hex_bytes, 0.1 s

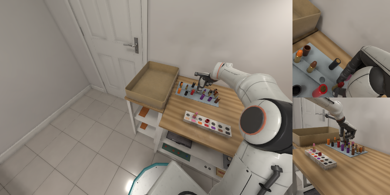R 429 563 586, 0 100 -1, 33 1 94, 0, tips 22 51 176, 23 82 178, 9 62 91, -14 58 81, -31 59 73. Base. Camera 611, 0 75 66, 100 0 0

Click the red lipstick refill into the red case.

8008007A6800800800FFF8008008008008008008018127F48008008007FA80E7F4800800800
